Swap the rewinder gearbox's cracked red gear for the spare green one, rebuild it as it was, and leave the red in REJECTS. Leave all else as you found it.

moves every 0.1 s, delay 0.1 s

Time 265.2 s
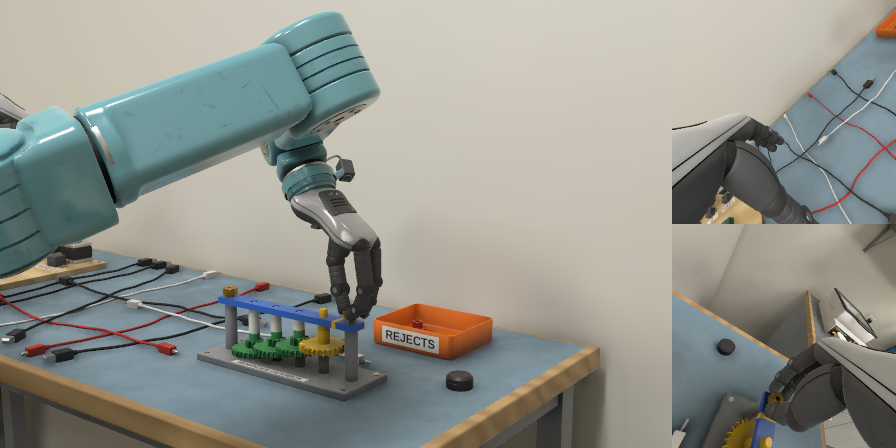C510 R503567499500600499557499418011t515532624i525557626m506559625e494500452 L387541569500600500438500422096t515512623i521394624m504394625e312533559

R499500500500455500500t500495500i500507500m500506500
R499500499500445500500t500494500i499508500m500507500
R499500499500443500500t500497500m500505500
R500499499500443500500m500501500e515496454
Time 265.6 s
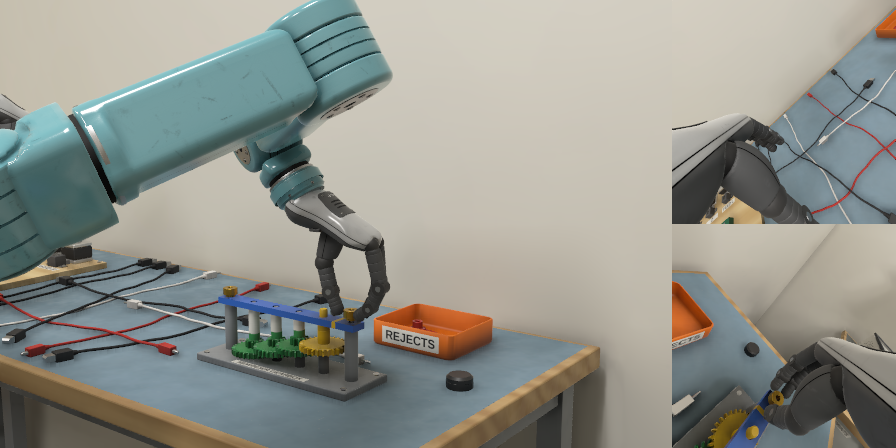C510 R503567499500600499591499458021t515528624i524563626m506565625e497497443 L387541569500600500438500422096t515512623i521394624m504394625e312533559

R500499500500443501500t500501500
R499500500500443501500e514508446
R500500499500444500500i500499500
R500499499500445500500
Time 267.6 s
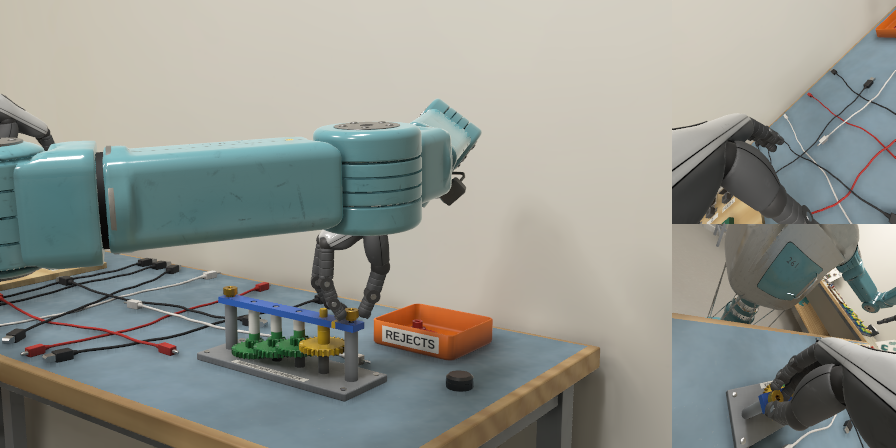C510 R503567499499600500400499497011t516533625i524560625m506558626e505522438 L387541569500600500438500422096t515512623i521394624m504394625e312534559

R501500499500549499500t501519493i498489497m500493496
R501500499500557500500t502518493m500492496
R500499499501558500500t503518494i498489497m500490496e505494443
R500499500501556500500t503517494
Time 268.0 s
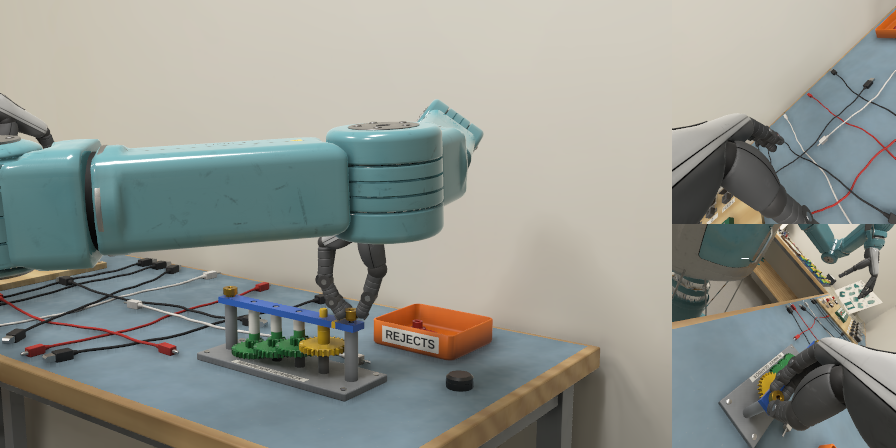C510 R503567499500600499415501552008t514535624i524558625m506558625e508521422 L387541569500600500438500422096t515512623i521394624m504394625e312533559

R500499500501553500500i498489496
R500499500502549500500
R499499499502546500500
R499499499501545500500
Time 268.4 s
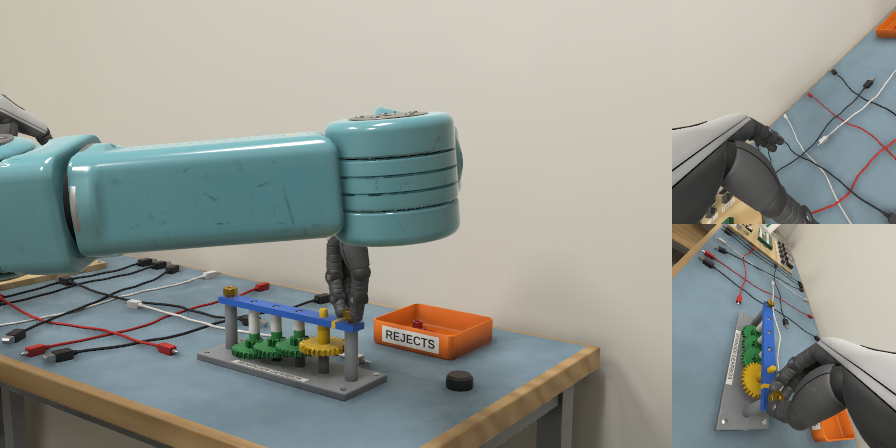C510 R503567498500600498474502597007t515535624i525557626m507558625e508518405 L387541569500600500438500422096t515512623i521394624m504394625e312534559

R499499500500545500500
R499499500501545500500
R499499500501549500500t504518493
R499499501501554500500e500489536
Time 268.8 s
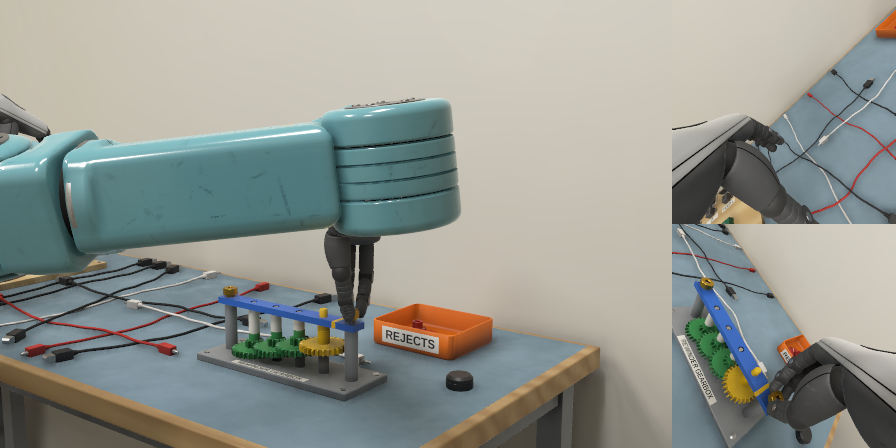C510 R503567498500600499538501592007t515535624i525557626m507558625e508515405 L387541569500600500438500422096t515512623i521394624m504394625e312534559

R499499501500557500500
R499499501500558499500
R500500501500558499500e492493555
R499500501500558499500e487489554
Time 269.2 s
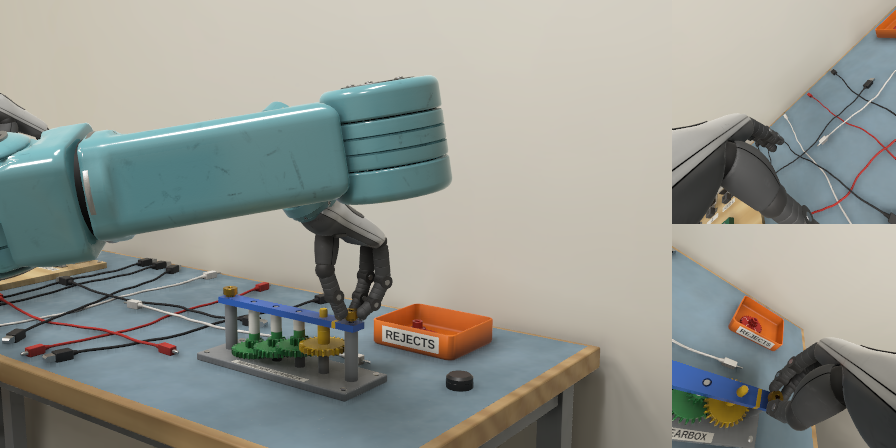C510 R503567498499600499593501537007t515535624i525557625m507558625e507512421 L387541569500600500438500422096t515512623i521394624m504394625e312533559

R499500501499558500500e481480552
R500500501499558500500e475470548
R500500500499558499500e472470544
R501499500500556499500e475482536 Le499499500
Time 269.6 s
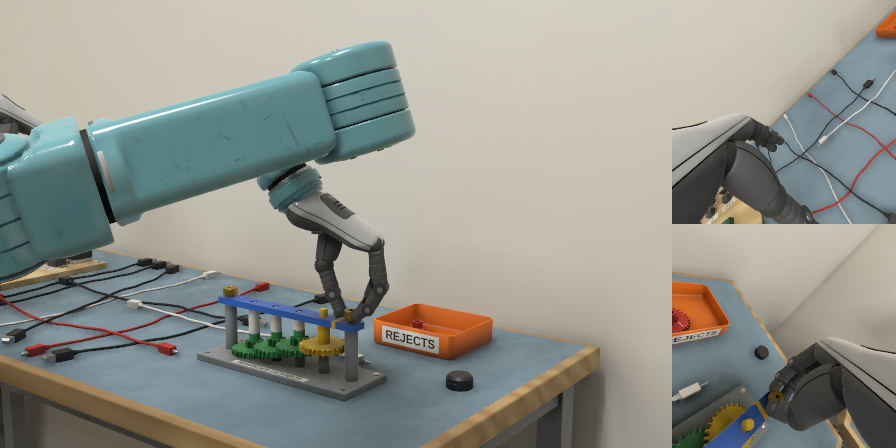C510 R503567499499600500590501457007t515535624i525557625m507557625e500504442 L387541569500600500438500422096t515512623i521394624m504394625e312534559

R501499500500537500500
R501500500500515500500t505519493
hold
hold
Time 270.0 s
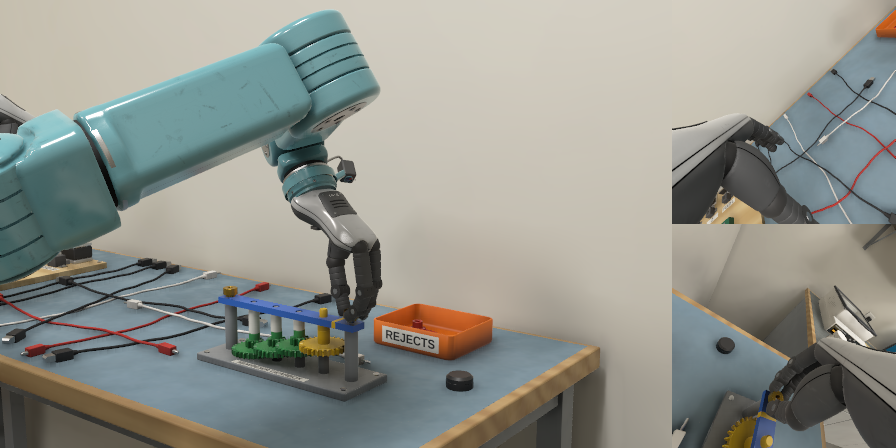C510 R503567499500600499555500416007t515535624i524557625m507557625e494500452 L387541569500600500438500422096t515512623i521394624m504394625e312533559

hold
R501500500500498500500t502511497i498494498m499496498
R501499500500497500500t500501500i500499500m500499500
R501500500500497500500t500499500i500501500m500501500
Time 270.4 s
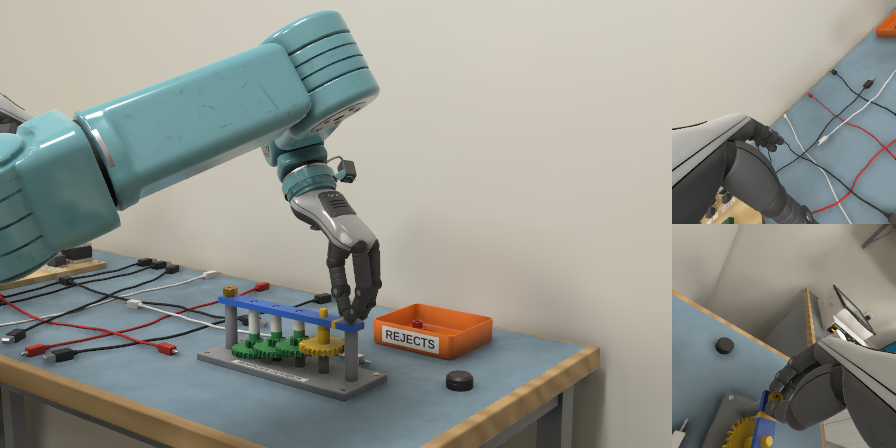C510 R503567499500600499555499416008t516534624i524557625m506557625e494500452 L387541569500600500438500422096t515512623i521394624m504394625e312533559

R501500501500494500500t500499500i500502500m501502500
R500500501500475500500t500499500i500502500m500503500
R500500500500455500500t500498500i500503500m500503500e508487476
R499499499500445501500t500494500i500507500m500507500
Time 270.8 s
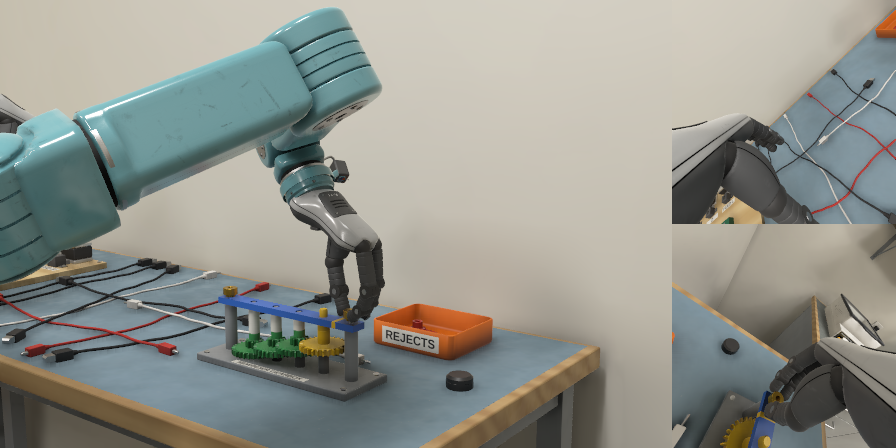C510 R503567499500600499567499426013t516532625i524559626m507560626e495499450 L387541569500600500438500422096t515512623i521394624m504394625e312533559

R499499499500443501500
R499500500500443500500t500497500m500504500e515497456
R499500499500443500500t499500500
R499499499500443500500i499500500e514507446
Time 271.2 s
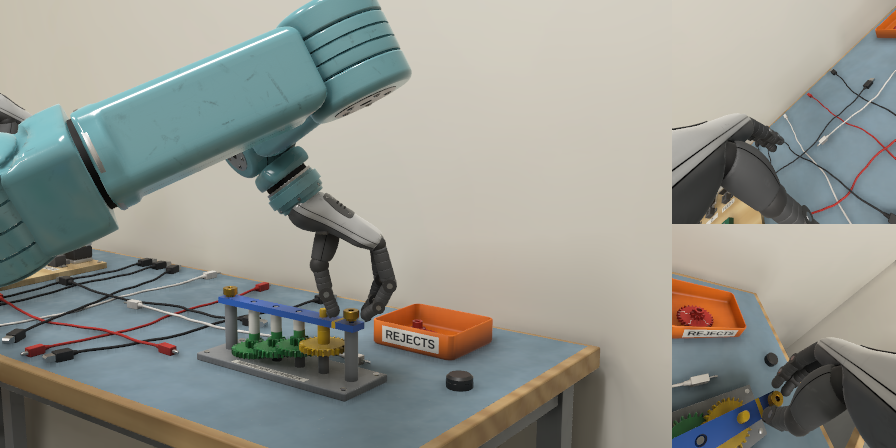C510 R503567499500600500600500498024t516526625i524566626m507566626e500496434 L387541569500600500438500422096t515512623i521394624m504394625e312533559

R500500499500443500500
R501500500500445500500t500501500e511524448
R501500499500448500500
R502500499500452500500
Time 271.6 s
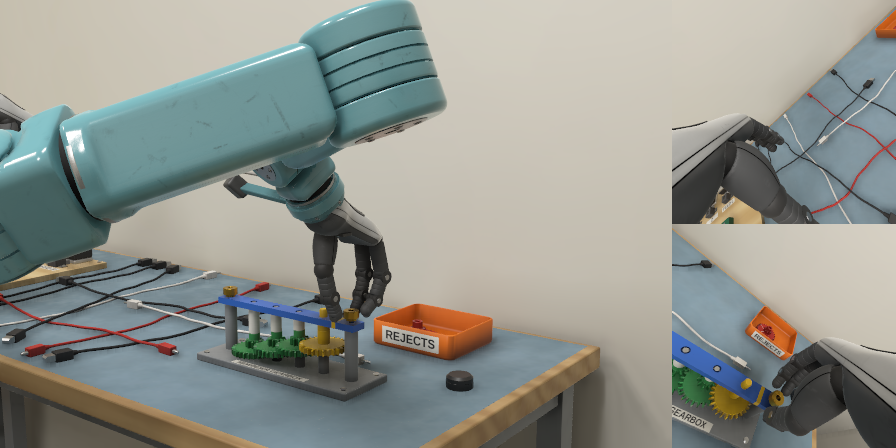C510 R502567499500600499570501572024t515527625i524566626m507566626e505502412 L387541569500600500438500422096t515512623i521394624m504394625e312533559

R502501500500456501500
R502501500500459500500
R502500500500460500500e504515499
R501500500500459500500e504521505
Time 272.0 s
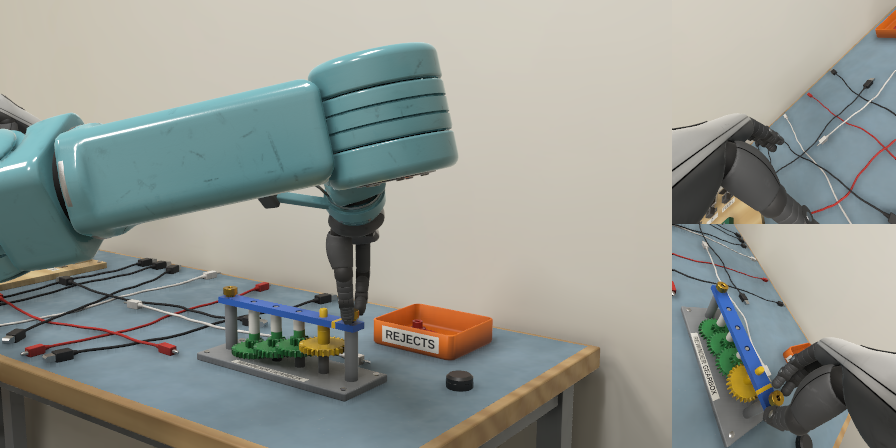C510 R503567498500600499512501599023t515528625i523566626m507566626e506508403 L387541569500600500438500422096t515512623i521394624m504394625e312533559

R501500501500457500500e505524513
R501500500500452500500
R500501500499447500500t500504500i500496500m500496500
R500501501500444500500t500506500i500495500m500494500
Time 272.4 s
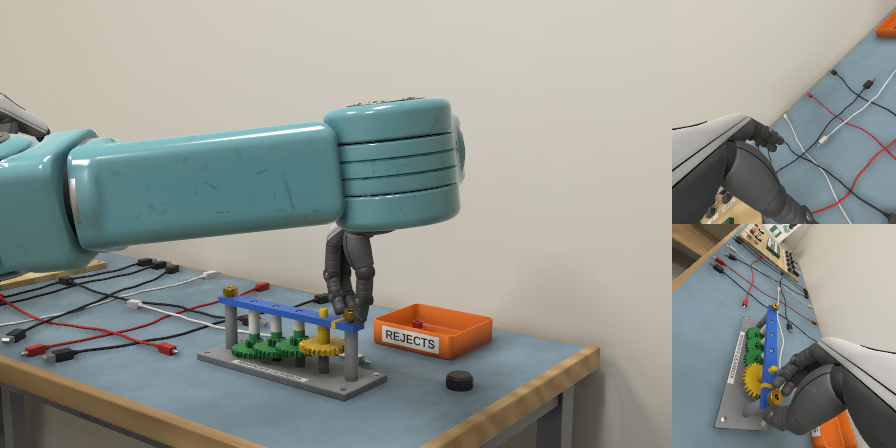C510 R503567498500600499451501587023t515528625i523566626m507566626e508516409 L387540569500600500438500422096t515512623i521394624m504394625e312533559

R499501501500443500500i500494500m500494500
R499501501500443500500t500505500i500494500m500494500
R500500501500448499500t500505500i500499500m500499500e488499553
R500500500499469499500t500502499i500498499m500498499
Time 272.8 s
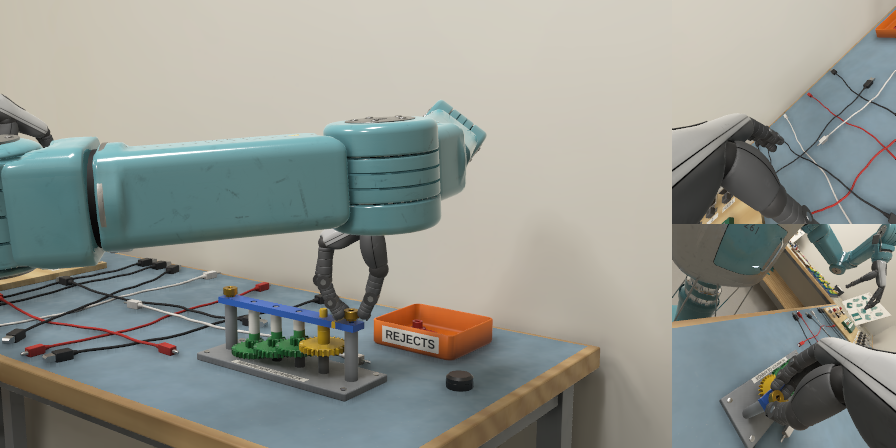C510 R503567499499600500403499525012t515533625i524560626m507560626e507520430 L387541569500600500438500422096t515512623i521394624m504394625e312533559

R501500499499495499500t501509497i499495498m500496498
R501500499500524499500t501516494i499491497m499492497
R501500499500546499500t501520493i498490497m499491496
R500499499500556500500e510497444
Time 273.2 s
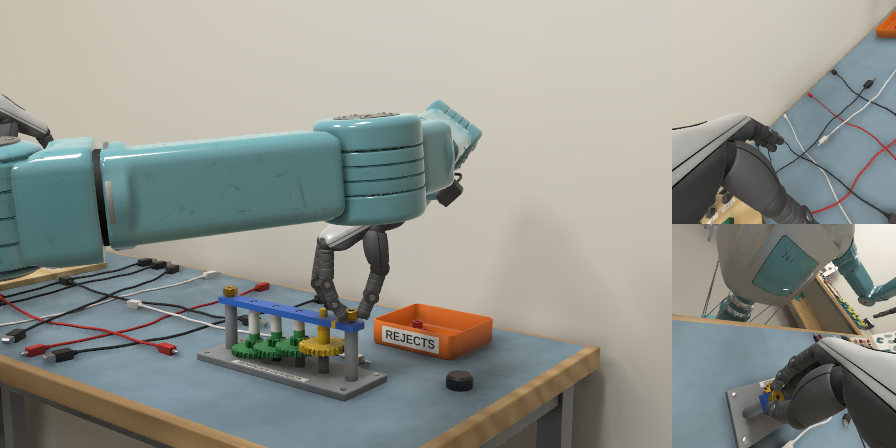C510 R503567499500600500401500512009t515535624i524559625m507559625e506520434 L387541569500600500438500422096t515512623i521394624m504394625e312533559

R500499499501558500500i498490497m500491496
R500499499501556500500t503518493i498490496e501490449
R500499500501554500500
R499499500501549500500
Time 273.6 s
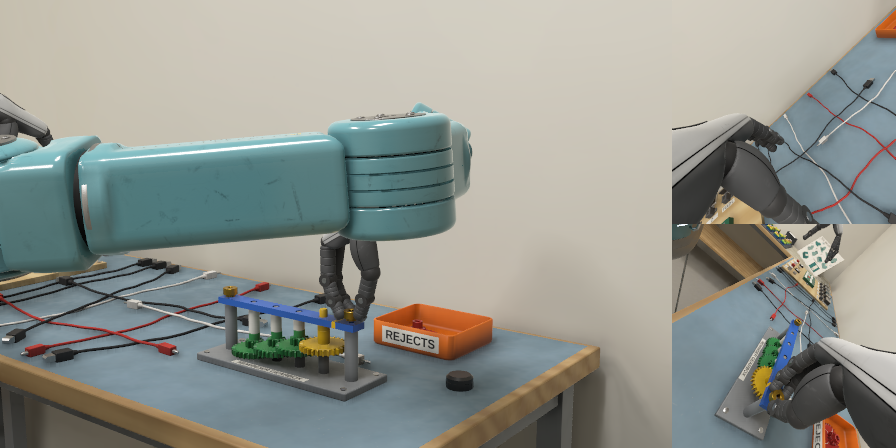C510 R503567498500600499439501579007t514536624i524558626m506558625e509518412 L387541569500600500438500422096t515512623i521394624m504394625e312533559

R499498500502545500500
R499498500501543500500
R499499500501543500500
R499499500501544500500
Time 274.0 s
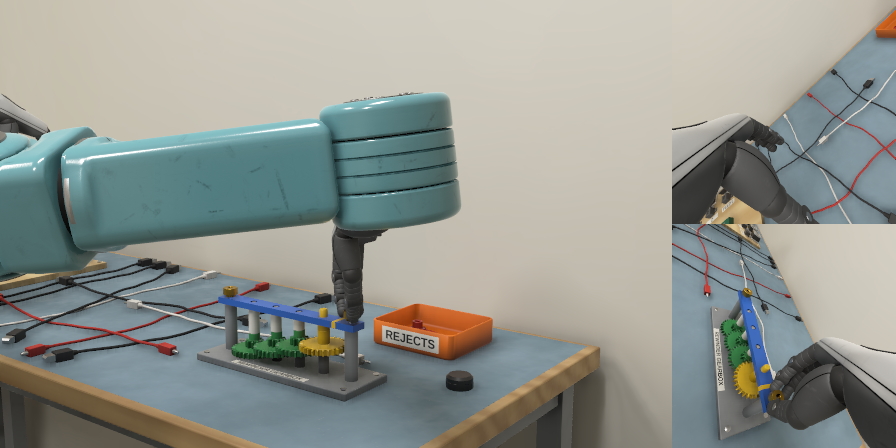C510 R503568498500600499502501600007t515536624i524558625m507559625e508514403 L387541569500600500438500422096t515512623i521394624m504394625e312533559

R499498501501547501500
R499499501500552501500
R499499501500555500500e499486542
R500499501500557499500
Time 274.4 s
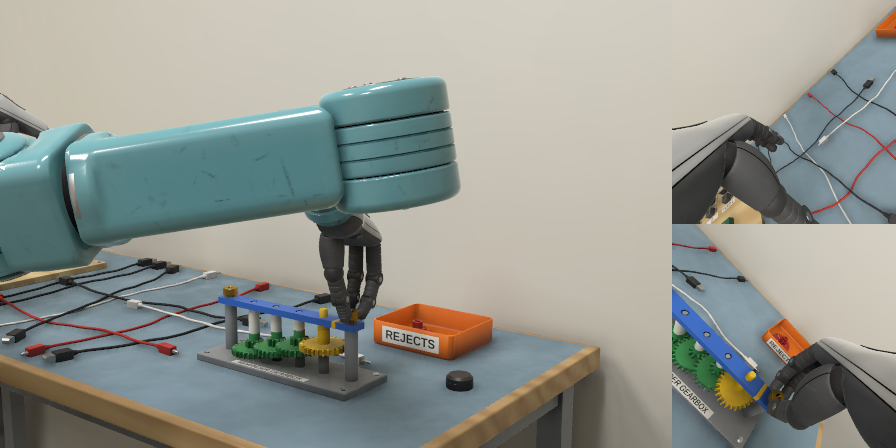C510 R503568498499600499564501576007t515536624i524558625m507559625e508512409 L387541569500600500438500422096t515512623i521394624m504394625e312533559

R500499501500558499500
R500499501500558500500e488493556
R500499501500558500500e484487551
R500500501499558500500e478479549
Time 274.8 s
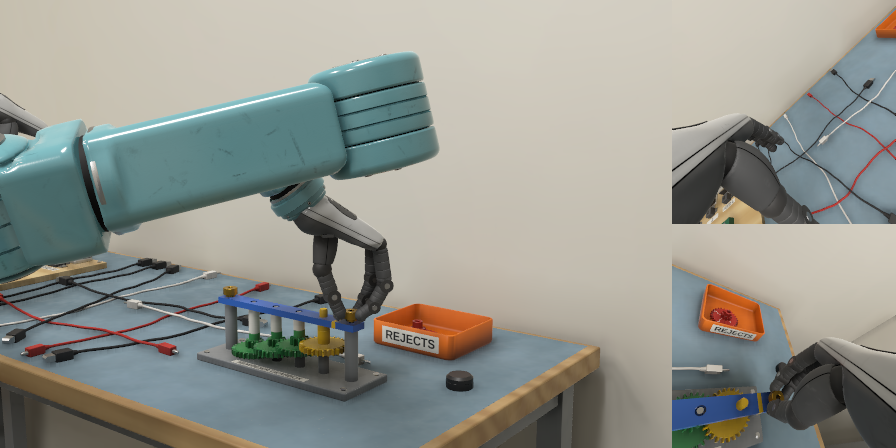C510 R503567499500600500600500505008t515535624i524558625m507558625e505508430 L387540569500600500438500422096t515512623i521394624m504394625e312533559

R501500500499559500500e475477545
R501499500499559500500e475483540
R501499500499546500500t504519493i498491497e482492528
R501499500500524500500
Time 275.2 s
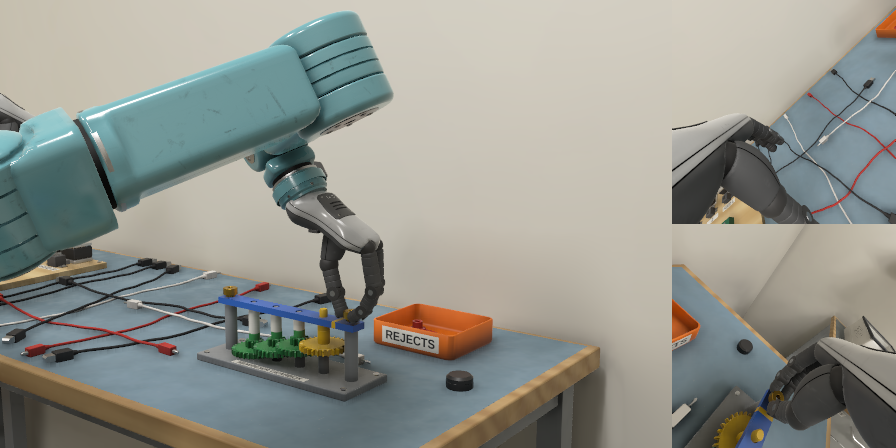C510 R503567499500600500571500430008t514535624i524558625m507558625e496500449 L387541569500600500438500422096t515512623i521394624m504394625e312533559

hold
hold
R500500500500500500500
hold
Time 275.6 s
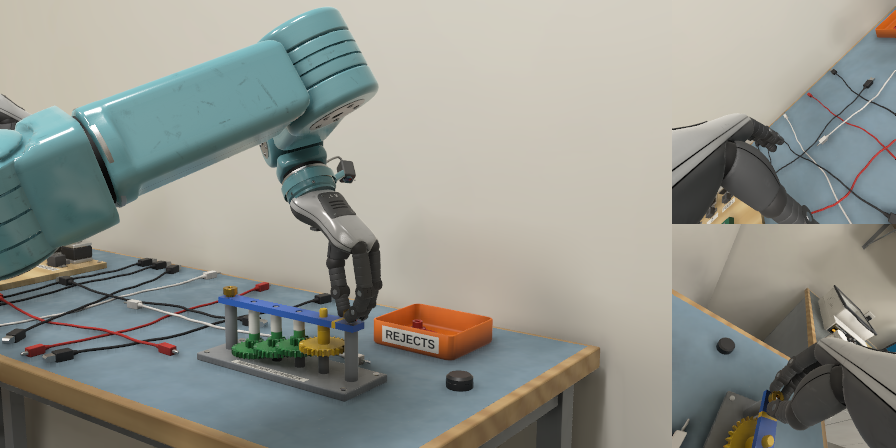C510 R503567499501600500555500416008t514535624i524557625m507558625e494500452 L387541569500600500438500422096t515512623i521394624m504394625e312533559

hold
hold
R500500500500500500500
hold
hold
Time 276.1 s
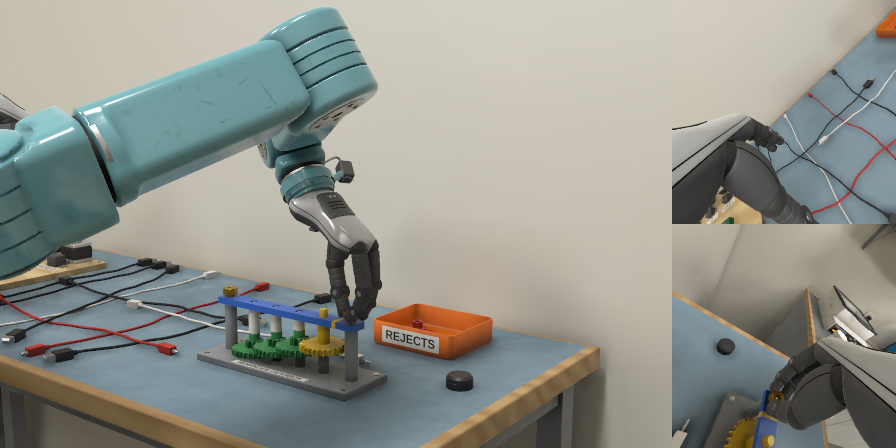C510 R503567499502600500555499416008t515535624i524558625m507558625e494500452 L387541569500600500438500422096t515512623i521394624m504394625e312533559

hold
Rt505519493
R501500500500499501500t502509497i499496498m500496498
R501499500499498502500t499500500i500501500m500501500
R501499500499498502500t500499500
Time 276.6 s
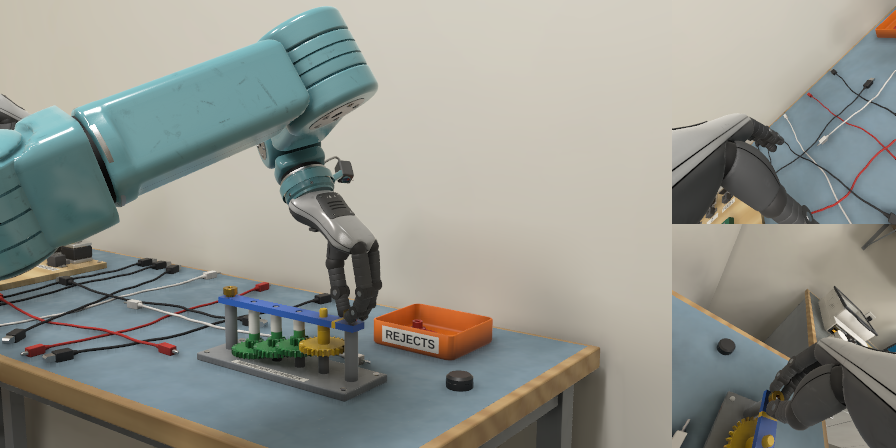C510 R503567499502600500556499417009t515534624i524558625m507558625e494500452 L387541569500600500438500422096t515512623i521394624m504394625e312533559

R501499500500494501500t500499500i500502500m500502500
R500500500500476501500t500499500i500502500m500502500
R500500499500455501500t500498500i500504500m500503500
R499500499500445501500t501495499i500506500m500506499e512488467
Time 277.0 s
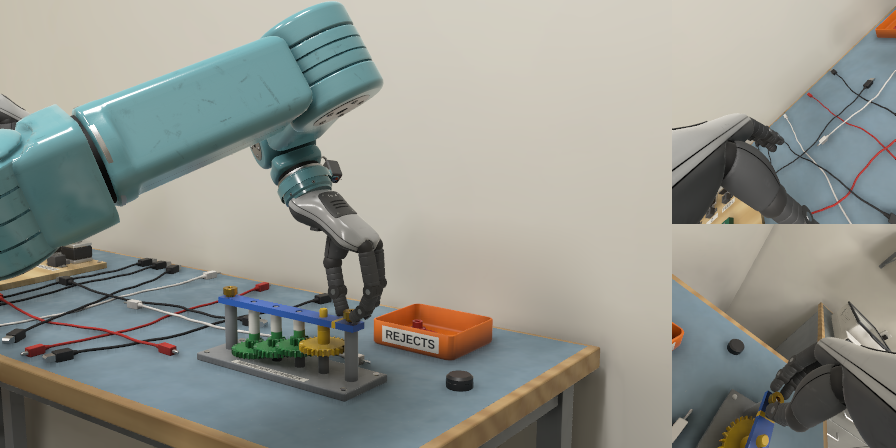C510 R503567499500600500574500433014t514532625i524560625m507561626e495499450 L387541569500600500438500422096t515512623i521394624m504394625e312533559

R499500499500443500500t501495499
R499500500500443500500t501497500m500503500
R499500499500443500500e515501450
R500499499500443500500t500501500
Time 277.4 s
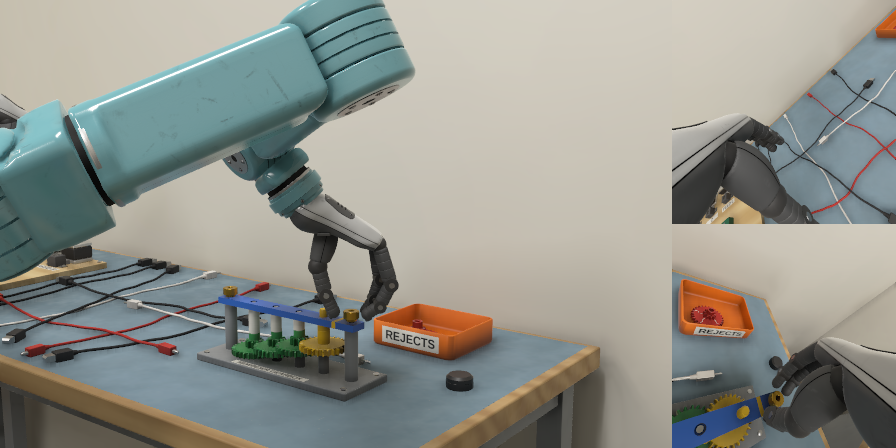C510 R503567499500600500600500509024t515527624i524566625m507566625e500496434 L387541569500600500438500422096t515512623i521394624m504394625e312533559

R499499499500443500500t500501500
R500500499500445500500e511525448
R501500499500448500500
R502500499500452500500
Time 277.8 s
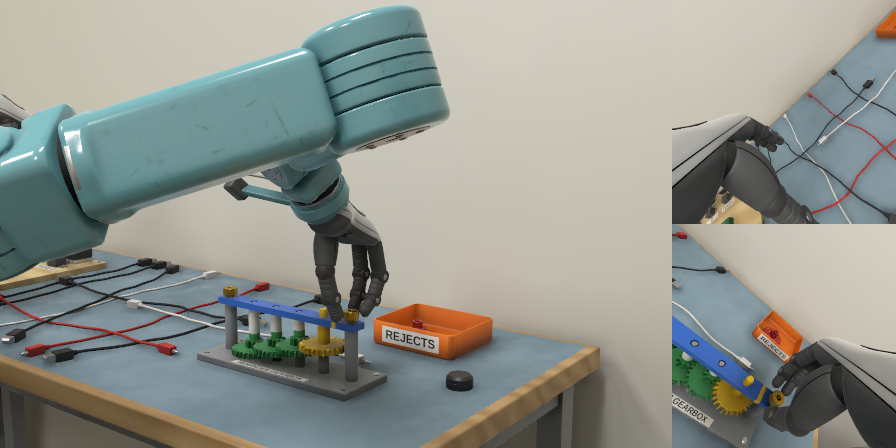C510 R502567498500600499562501578023t515528624i524566625m507566625e505501412 L387541569500600500438500422096t515512623i521394624m504394625e311533559

R502500500500456500500
R502501501500459500500
R502500501500460500500e504516499
R501500501500460500500e505524506 Le501502501
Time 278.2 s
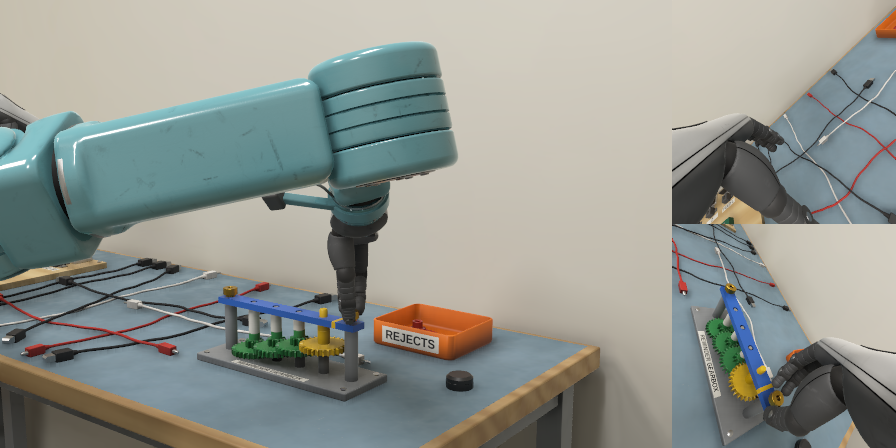C510 R503567498500600499504501600023t515528624i524566625m507566625e506507404 L387541569500600500438500422096t515512623i521394624m504394625e311533559

R501501500500457500500e506530515
R501501499499451500500
R500501499499445500500t500503500i500497500m500496500
R500500501500442500500t500504500i500496500m500495500
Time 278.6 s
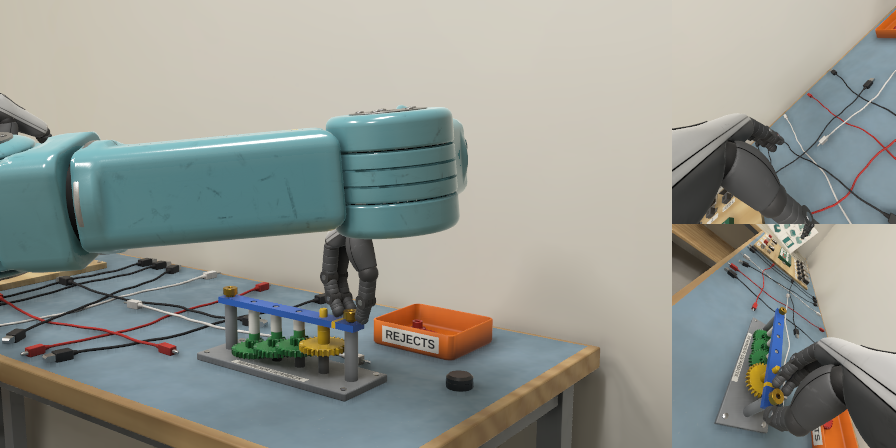C510 R503567498500600499442501582023t515528624i524566625m507566625e508517409 L387540569500600500438500422096t515512623i521394624m504394625e312533559

R500501502500442500500t500504500i500496500m500495500
R499500501500442500500t500504500i500496500m500495500
R499500500499450499500t500504500i500496500m500495500
R500500500499471499500t500504500i500495500m500499500
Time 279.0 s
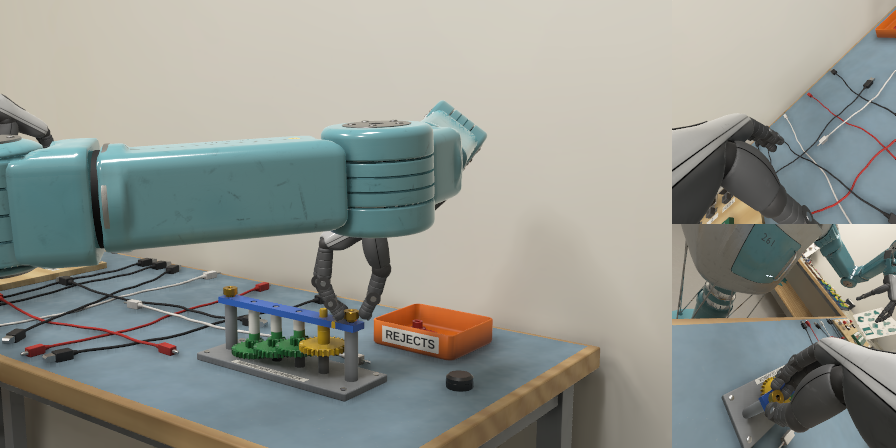C510 R503567499499600500401499513013t516533624i524561625m507560626e507521430 L387541569500600500438500422096t515512623i521394624m504394625e312533559

R500500500499498499500t500499500i500495500m500501500
R501500499500527499500t500502499i499499499m500498499e508496474
R501500499500547499500t500509497i498497498m499493497
R501500499500556500500t501516495i498494497m499491496
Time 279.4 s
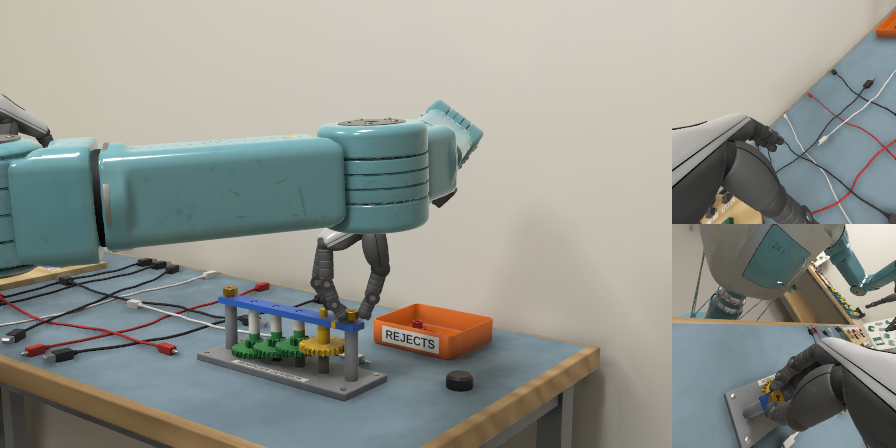C510 R503567499500600499403500522011t516533624i524559625m507560626e506521433 L387541569500600500438500422096t515512623i521394624m504394625e312533559

R501500500501558500500t502519494i498491497m499489496e505494443
R500499500501556500500m500490496
R500499500502554500500i498490497
R500499500502550500500t501516494m500490495
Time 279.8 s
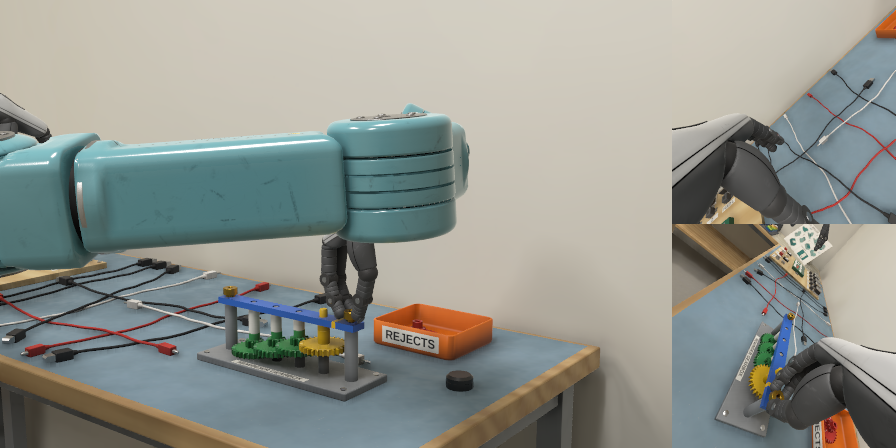C510 R503567498500600498449502586008t516536624i524559625m506559625e509518412 L387540569500600500438500422096t515512623i521394624m504394625e312533559

R499499500501546500500
R499499500501544500500
R499499500501544501500
R499499500501545501500
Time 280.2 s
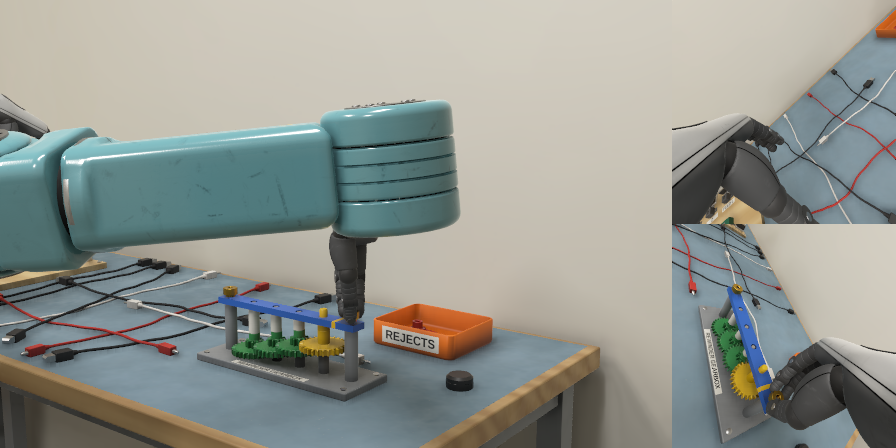C510 R503568498500600499513501599008t516535624i524558625m507558625e508516403 L387541569500600500438500422096t515512623i521394624m504394625e312533559

R499499501500549500500
R499499501500554500500e501489534
R500499501500557500500
R500499501500558500500
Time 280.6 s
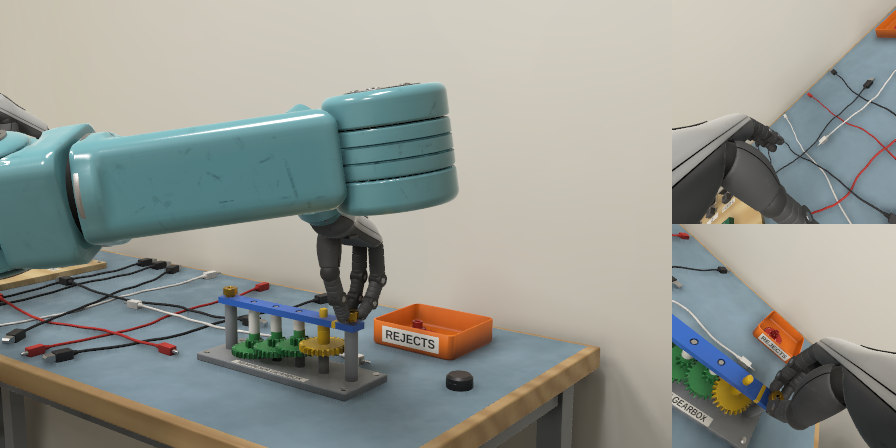C510 R503568498499600499576501566008t516535624i524558625m507558625e508513411 L387541569500600500438500422096t515512623i521394624m504394625e312533559

R500499501500558499500e492492555
R500500501500558499500e487489555
R500500501499558500500e481481553
R500500500499558500500e476473548
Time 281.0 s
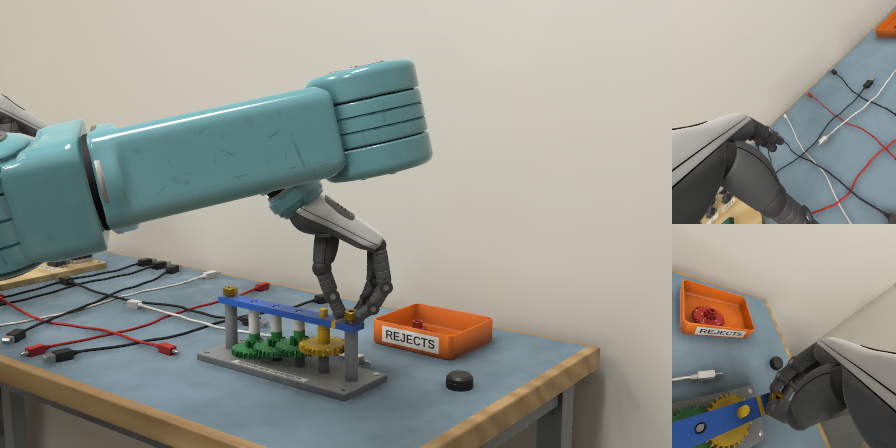C510 R503568499500600500599500489008t515535624i524557625m507558625e505509432 L387541569500600500438500422096t515512623i521394624m504394625e312533559

R501500500499558500500e473473544
R501500500499557500500e475482538
R501499500500540500500
R500499500500517500500t501518493i498493497m499491496
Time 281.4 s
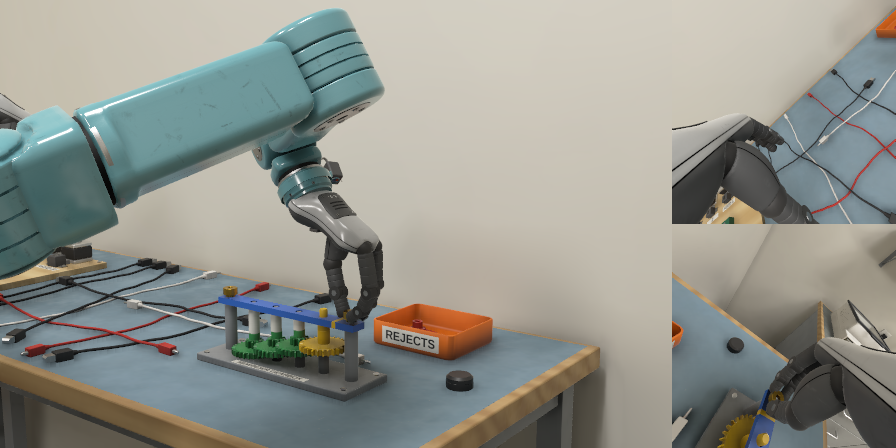C510 R503567499500600499561500421008t515535624i524557625m507558625e495500450 L387541569500600500438500422096t515512623i521394624m504394625e312533559

hold
Rt502517494m499492496
hold
Rt501510497i499496499m500495498
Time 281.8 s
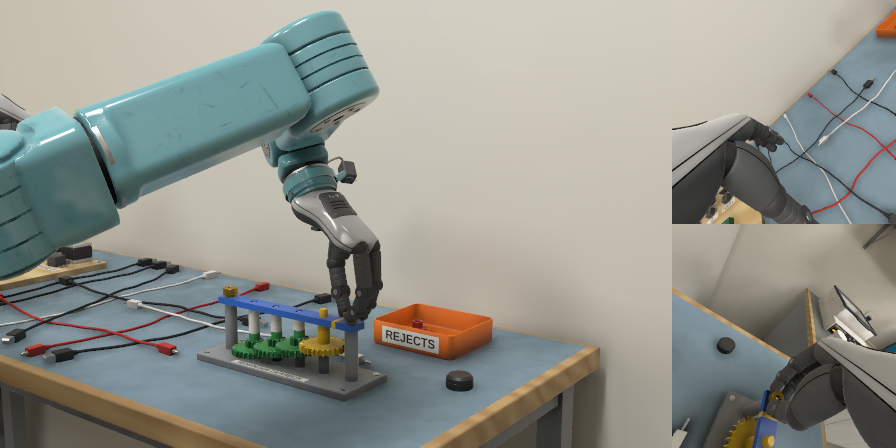C510 R503567499500600499555500417008t515535624i524558625m506558625e494500452 L387541569500600500438500422096t515512623i521394624m504394625e312533559

R500500499500499500500t500502500i500499500m500499500
R500500499500498500500t500499500i500501500m500501500
R500500499500498500500t500499500i500501500m500502500
R500500500500489500500t500499500i500502500m500502500e500494496
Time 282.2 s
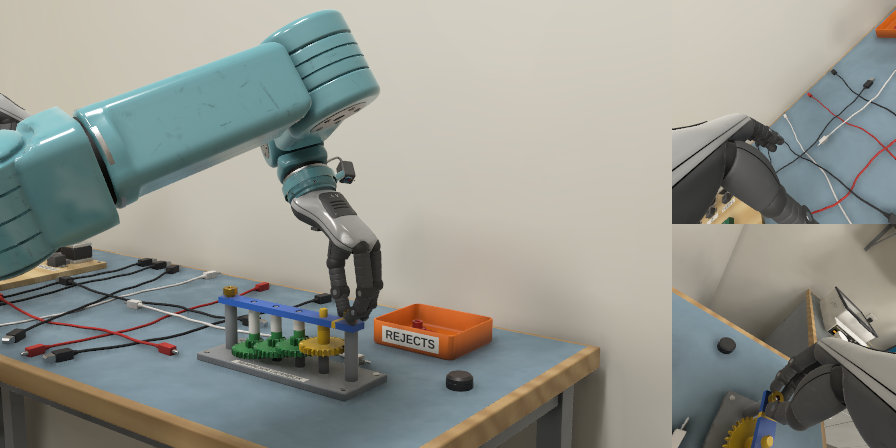C510 R503567499500600499557500417011t515533624i524559625m506559625e494500452 L387541569500600500438500422096t515512623i521394624m504394625e312533559

R500500500500469500500t500498500i500503500m500503500
R500499500500451500500t500495500i500505500m500506500
R499500499500444500500i500505500e513488464
R499500499500443500500
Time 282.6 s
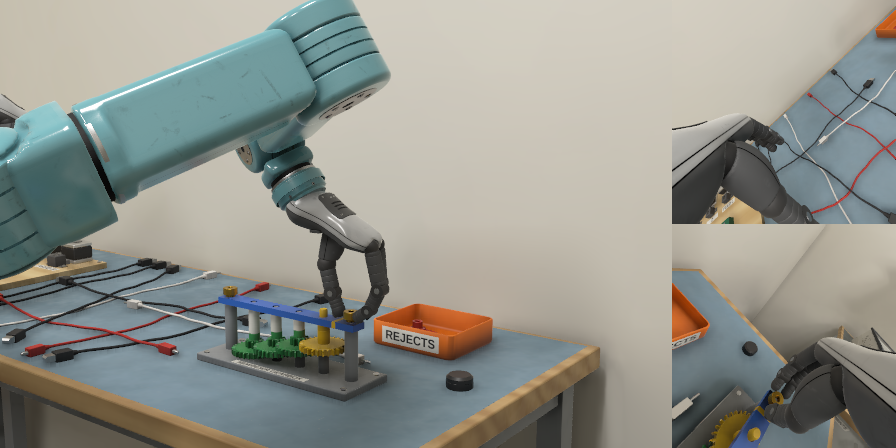C510 R503567499500600499589500455019t515529624i524563625m506564625e496497446 L387541569500600500438500422096t515512623i521394624m504394625e312533559

R499499500500443500500t500499500
R500499500500443500500i500501500e515504449
R499500499500443501500
R499500499500444501500e514523444
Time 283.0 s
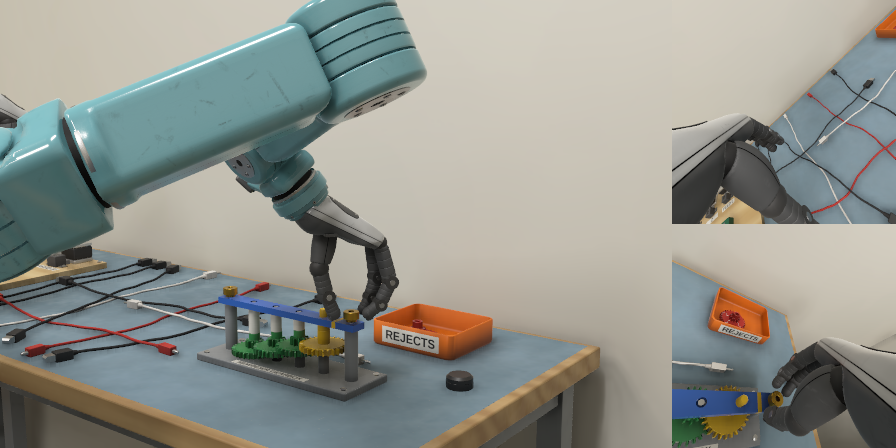C510 R503567499500600499594500535023t515527624i524565625m506566625e502496427 L387541569500600500438500422096t515512623i521394624m504394625e312533559

R501499499500446500500
R502500499500449500500
R502501500500453500500
R502501500500457500500
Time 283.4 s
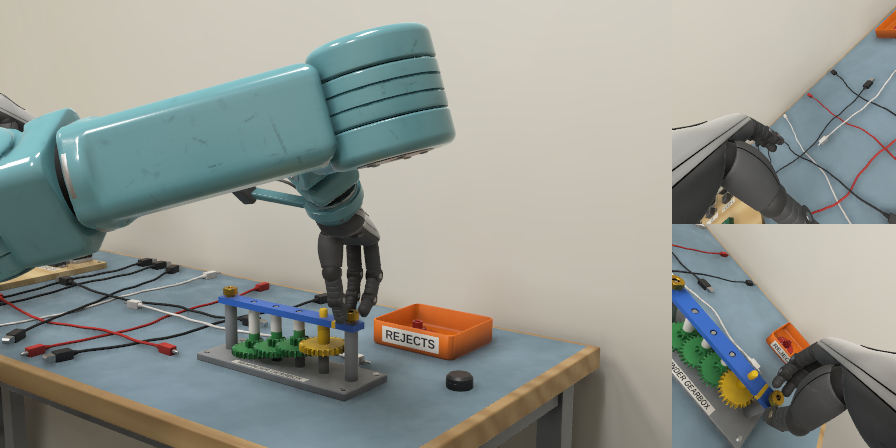C510 R503567498500600499543501590023t515527624i524566625m506566625e506504408 L387541569500600500438500422096t515512623i521394624m504394625e312533559

R502500500500459500500
R501499501500460500500e504517500 Le500500500
R501500501500460500500e505525507
R501501500500455500500e506530517
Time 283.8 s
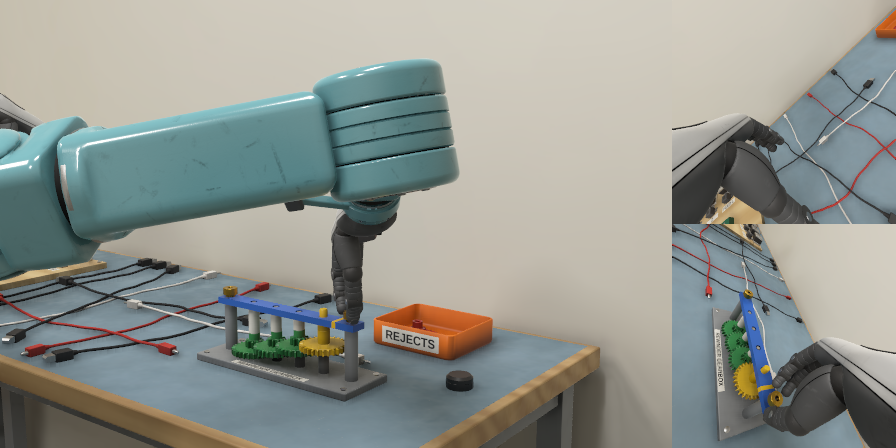C510 R503567499500600499486501599023t515527624i524566625m506566625e507510404 L387541569500600500438500422096t515512623i521394624m504394625e312533559

R501501499500449500500
R500501500500444500500t500506500i500495500m501495500
R500500501500442500500
R499501501499442500500i500495500m500495500
